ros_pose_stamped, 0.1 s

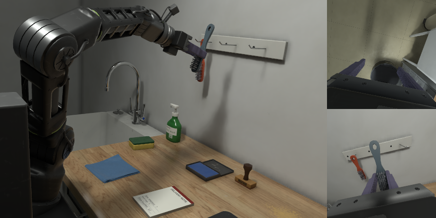R 49 -696 416, -1 -94 -34, -100 0 1, 30. L 549 198 158, 0 0 -100, 0 -100 0, 110. Camera -697 0 492, 77 -58 -27, -58 -81 8
right_pose: {position: {x: 0.0491, y: -0.6963, z: 0.4163}, orientation: {x: 0.579, y: -0.579, z: 0.403, w: 0.409}}
right_gripper: {position: 0.0300}
left_pose: {position: {x: 0.5487, y: 0.1980, z: 0.1580}, orientation: {x: -1.000, y: 0.000, z: 0.000, w: 0.000}}
left_gripper: {position: 0.1100}

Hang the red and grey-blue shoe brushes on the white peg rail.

right_pose: {position: {x: 0.0489, y: -0.7045, z: 0.4099}, orientation: {x: 0.579, y: -0.579, z: 0.403, w: 0.409}}
right_gripper: {position: 0.0002}
left_pose: {position: {x: 0.5486, y: 0.1983, z: 0.1580}, orientation: {x: -1.000, y: 0.000, z: 0.000, w: 0.000}}
